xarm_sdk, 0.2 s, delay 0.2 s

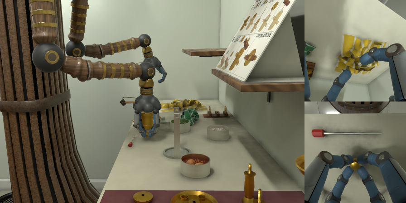R 401 -5 816, 0 0 -100, 66 76 -1, 20, tips 0 -20 177, 20 0 177, 0 20 177, -20 0 177. L 379 569 969, 21 22 -95, -95 26 -15, 33, tips 0 27 163, 143 0 160, 0 -26 163, -146 0 158. Camera 588 -1237 1209, -13 97 -19, 99 13 -2
right.set_servo_cartesian([400.7, -5.2, 815.7, -179.7, -0.1, 139.1])
right.set_gripper_position(87)
right.move_thumb(0.0, -20.0, 177.3)
right.move_index(20.4, -0.3, 177.0)
right.move_middle(-0.1, 19.6, 177.1)
right.move_ring(-19.6, 0.2, 177.4)
left.set_servo_cartesian([378.8, 568.8, 968.8, -171.1, 15.5, -103.1])
left.set_gripper_position(145)
left.move_thumb(0.0, 26.6, 162.5)
left.move_index(143.3, 0.1, 160.0)
left.move_middle(0.1, -26.2, 162.6)
left.move_ring(-146.0, -0.1, 157.7)

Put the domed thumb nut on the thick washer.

right.set_servo_cartesian([398.0, 20.3, 854.3, -179.7, -0.2, 161.5])
right.set_gripper_position(21)
right.move_thumb(0.0, -9.2, 171.5)
right.move_index(3.7, 0.3, 167.5)
right.move_middle(0.2, 3.4, 167.8)
right.move_ring(-2.6, -0.6, 167.4)
left.set_servo_cartesian([378.8, 568.9, 968.8, -171.2, 15.5, -103.1])
left.set_gripper_position(144)
left.move_thumb(0.0, 26.2, 162.6)
left.move_index(146.3, 0.1, 157.2)
left.move_middle(0.1, -25.9, 162.6)
left.move_ring(-145.4, -0.1, 157.8)
